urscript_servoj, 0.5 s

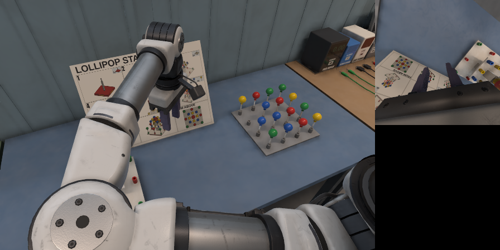R joints -61 103 80 112 75 94 100, 685 25 195, 1 0 -100, -45 89 -1, 41. Torso joints 614. Base. Camera 299 259 636, 56 -42 -72, -61 -79 -2
servoj([-1.0686, 1.7974, 1.3900, 1.9584, 1.3021, 1.6408, 1.7503])
rq_move(159)
set_torso([0.614])
set_base([0.000, 0.000, 0.0000])

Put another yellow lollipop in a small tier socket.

servoj([-0.6959, 1.8338, 1.4989, 1.8833, 1.3058, 1.5503, 1.2195])
rq_move(152)
set_base([0.000, 0.000, -0.0002])
